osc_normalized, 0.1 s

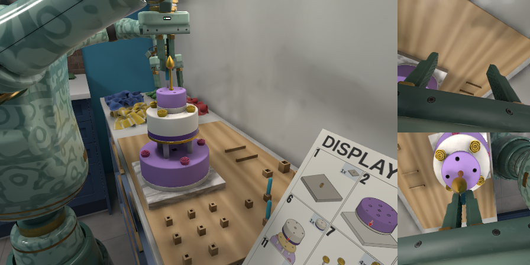R 387 -78 325, 0 -3 -100, -100 -10 1, 9. L 451 194 193, 5 -18 -98, 94 34 -1, 80. Base. Camera 256 -721 431, 29 87 -40, 95 -32 -1

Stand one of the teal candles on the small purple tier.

[-0.002, 0.002, -0.046, 0.000, 0.000, 0.000, 0.99, 0.000, 0.000, 0.000, 0.000, 0.000, 0.000, -0.46, 0.000, 0.000, 0.000]
